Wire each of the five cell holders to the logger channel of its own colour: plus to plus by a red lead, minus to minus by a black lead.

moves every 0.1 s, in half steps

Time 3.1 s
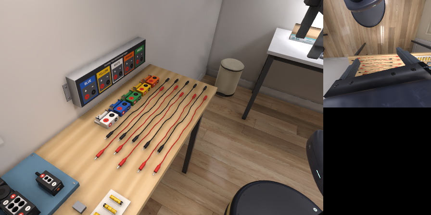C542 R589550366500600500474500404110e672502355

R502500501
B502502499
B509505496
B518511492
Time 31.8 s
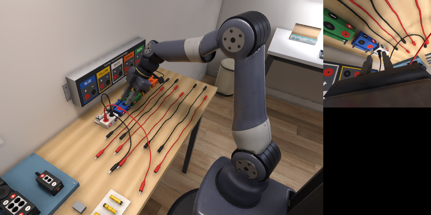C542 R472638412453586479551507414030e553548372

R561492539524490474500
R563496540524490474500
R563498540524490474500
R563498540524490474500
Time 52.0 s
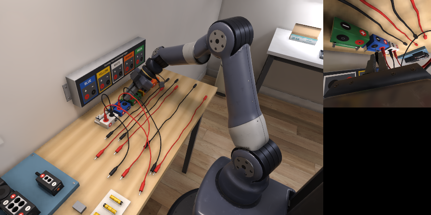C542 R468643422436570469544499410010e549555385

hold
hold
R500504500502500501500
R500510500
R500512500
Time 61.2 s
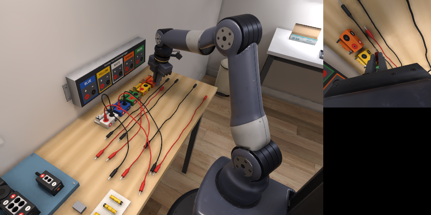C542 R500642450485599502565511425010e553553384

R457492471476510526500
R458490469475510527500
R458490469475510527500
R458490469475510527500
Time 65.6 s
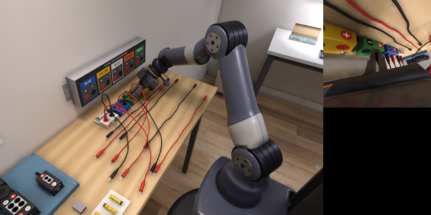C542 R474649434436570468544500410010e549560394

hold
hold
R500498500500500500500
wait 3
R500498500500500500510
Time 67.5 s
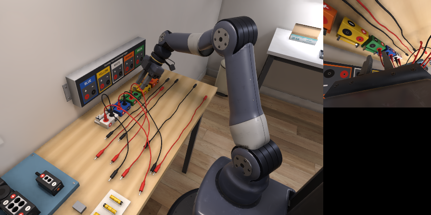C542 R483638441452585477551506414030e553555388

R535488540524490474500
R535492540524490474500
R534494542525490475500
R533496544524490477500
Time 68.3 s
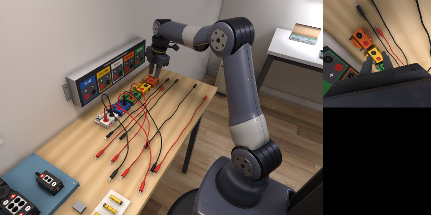C542 R498636459489599506567512427030e551556388

R533498544524490474500
R531498543523490476500
R534500542524490477500
R535500540525490475500
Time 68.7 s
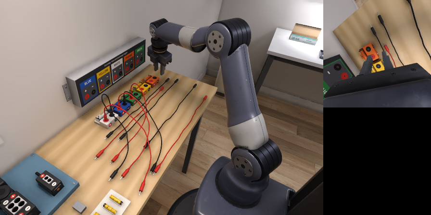C542 R505637469506597524575512435030e549557389

R534502542524490474500
R533504544524492474500
R534510542525492475500
R531516538525490475500
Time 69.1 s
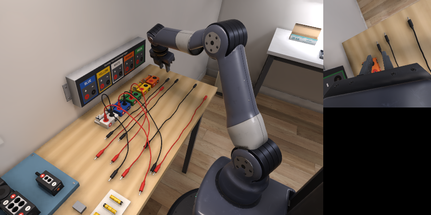C542 R512638479522588542581508442030e547559390

R525528533523488476500
R519538527523490476500
R512538516521492479500
R506534506519492483500
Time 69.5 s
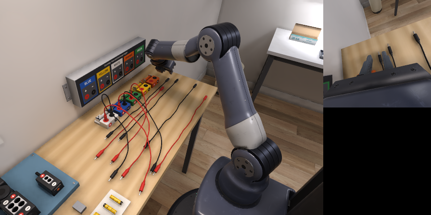C542 R517645485532575557586502449030e544562392

R503530499512494491500
R501526498505498496500
R503518499
R503510499
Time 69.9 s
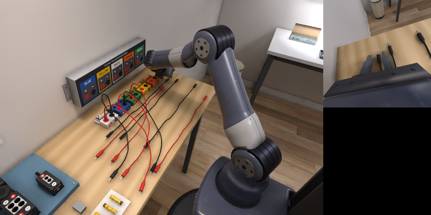C542 R517651485535570562587500451030e541564393

R503502499
hold
R500500500
hold
hold
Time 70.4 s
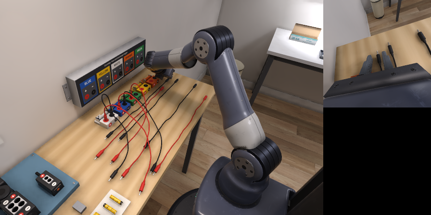C542 R517652485535570562587500451030e541564393

hold
R503508499500500500487
R503516499
R502520501
R500518500
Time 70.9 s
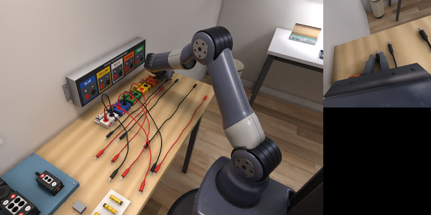C542 R517655485535570562587500451017e540566394

R501512498
R501508498
hold
R501502498
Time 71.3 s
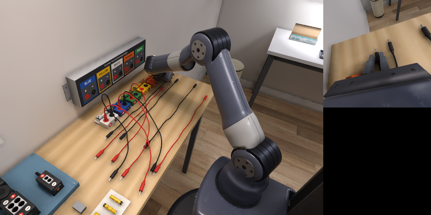C542 R517657485535570562587500451017e540567395

R501500498500500500483
hold
hold
hold
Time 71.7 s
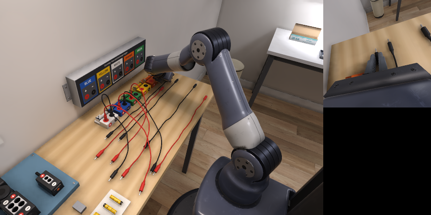C542 R517657485535570562587500451010e540567395

R502498501499500502500
R502490501496502503500
R500478500495502504500
R497468494490504510500
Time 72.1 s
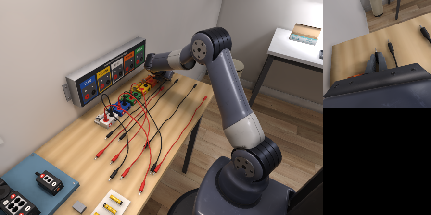C542 R517655485534572560587500450010e541566395

R493466487483508518500
R484468480480510523500
R476470473476510526500
R475476467476510526500
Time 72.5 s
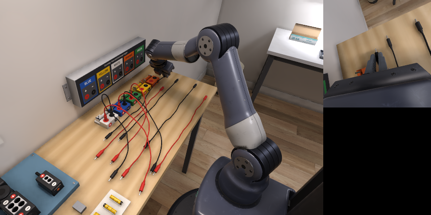C542 R513649481525585546583506444010e544562393

R473482466476510526500
R470486463474510527500
R469488462474510527500
R470488463476512526500
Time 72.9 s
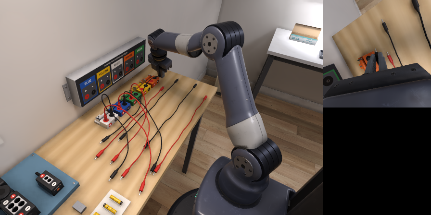C542 R506645473510596528576511436010e547560392

R469490465476512526500
R469490465475510527500
R470490463475510527500
R470490463474510527500
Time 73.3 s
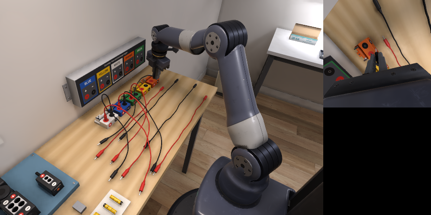C542 R499643465492599510568513428010e549559392

R470490463475510525500
R470490463475510527500
R470490463475510527500
R469490465475510525500
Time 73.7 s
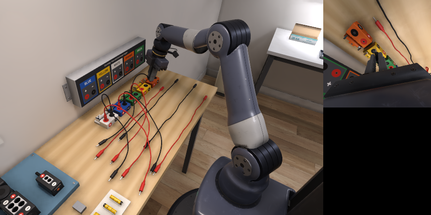C542 R493641457472596493560511421010e551559393

R469490462475510525500
R469492462475510527500
R469492462475512527500
R470494463475512527500
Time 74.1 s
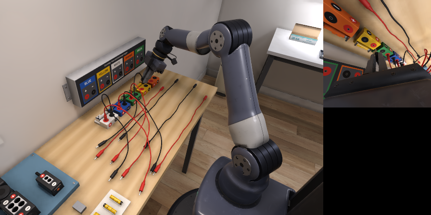C542 R485639449453586479551507414010e552559393

R470496463476510526500
R474500469478508522500
R480506475484506516500
R488512484490504510500
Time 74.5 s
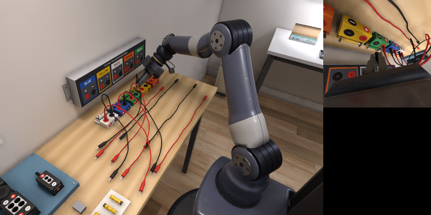C542 R479640443438573470545501411010e553559394

R492516489
R498514495
R502508497
R501504498
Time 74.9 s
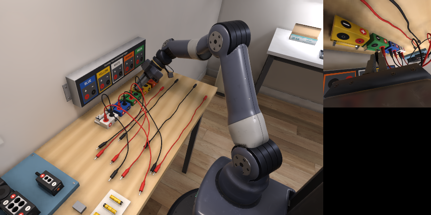C542 R478643441437571469544500410010e552560395

hold
hold
R503500499
hold
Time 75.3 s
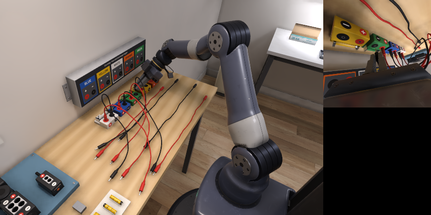C542 R478643441437571469544500410010e552560395

hold
hold
R500504500
R500508500
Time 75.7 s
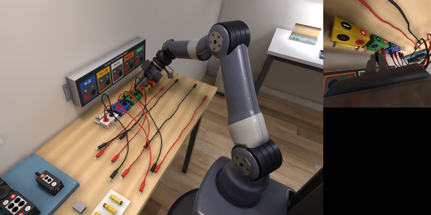C542 R478644441437571469544500410010e552561395

R501510498
R501510498
R501512498
R501512498
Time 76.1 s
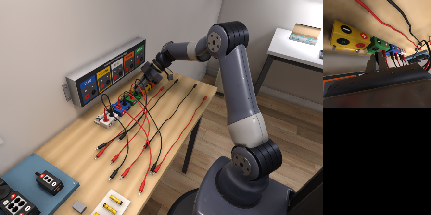C542 R478646441437571469544500410010e551561396

R503514499
R501520498500500500500
R501522498
R501526498
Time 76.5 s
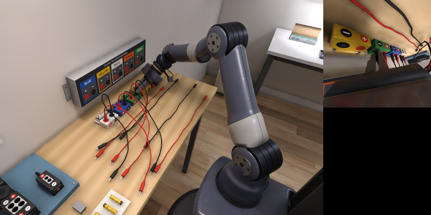C542 R478648441435570469544500410010e551562397

R501526498
hold
R501512498
R501504498
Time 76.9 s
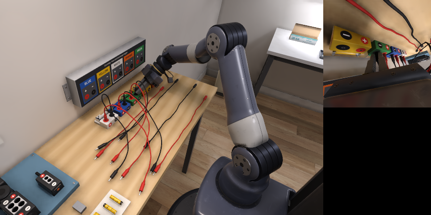C542 R478649441435570469544500410010e551563398

R501502498
hold
hold
R501498498500500500500
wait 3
R501498498500500500510
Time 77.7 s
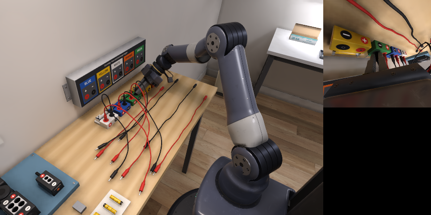C542 R478649441436570469544500410010e551562397

R501498498500500500507
hold
R502500501
R503496502
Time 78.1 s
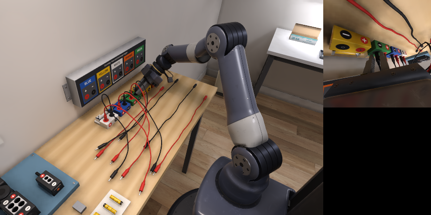C542 R478649441436570469544500410017e551562397

R510484503
R517474507504498497500
R520470509509496491500
R520472509515494485513
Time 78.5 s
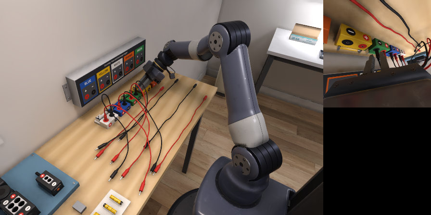C542 R481645443439573470545502411017e553560396

R520474509519492479500
R521478512523490476500
R523478515524488477500
R526482515523490476500
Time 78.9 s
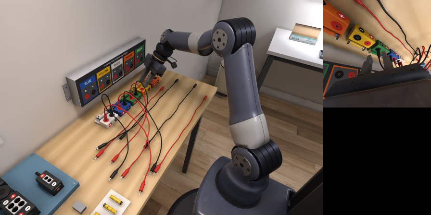C542 R486640446454586479553508415030e553557391

R525484516524490474500
R525488516525490475500
R528492520524490477500
R529492518523488476500
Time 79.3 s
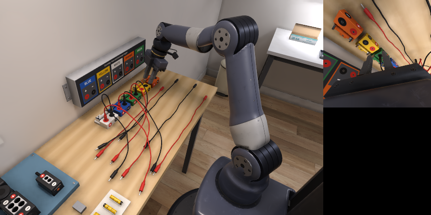C542 R492637450472596493561512421030e552554387

R528494520524488474500
R526496519525490475500
R526498519524490477500
R528498520523490476500
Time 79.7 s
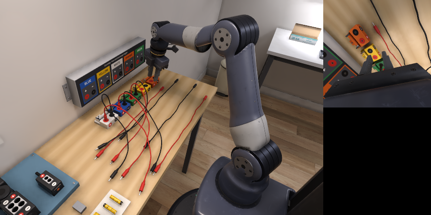C542 R497636454490599510569514429030e551553384

R528500520523490476500
R527502517525490475500
R527504517525490475500
R526508519523490476500
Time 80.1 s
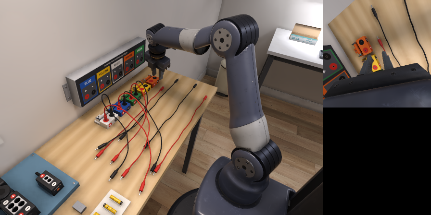C542 R503637459507596527577512437030e550552381

R526514519524490474500
R521516516525488475500
R520520513524488477500
R516524512523490476500
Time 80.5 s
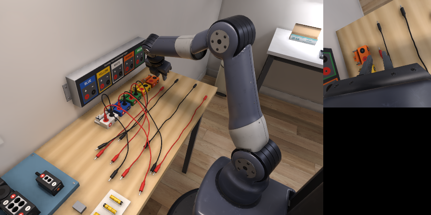C542 R508641463521587545584508446030e547553380

R512528507524490474500
R507530504524490477500
R503526502520492481500
R500522500514494487500
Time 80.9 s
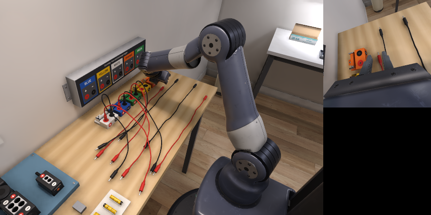C542 R510647464531573560588501453030e542556381

R501520498507496492500
R503520499
R503514499
R503506499
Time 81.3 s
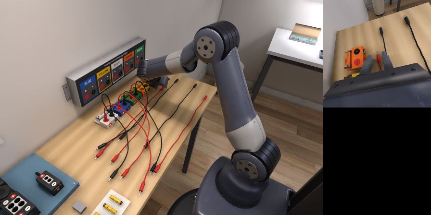C542 R510651464533570563589499455030e540558382

R501502498
hold
R500500500
hold
hold
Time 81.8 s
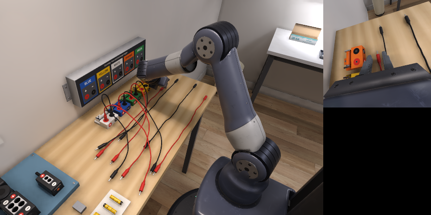C542 R510652464533570563589499455030e539558382

R502508501502502501487
R503516504501502503500
R502520501
R503518499
